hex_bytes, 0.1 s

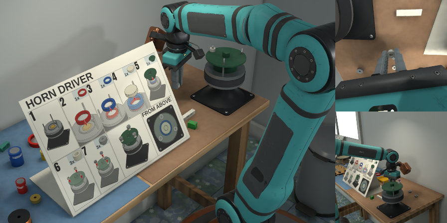R 31 745 1211, 0 100 -1, -48 -1 -88, 17. Base. Camera 818, 0 58 82, 100 0 0

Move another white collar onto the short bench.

7FB80586F800800800EBA800800800
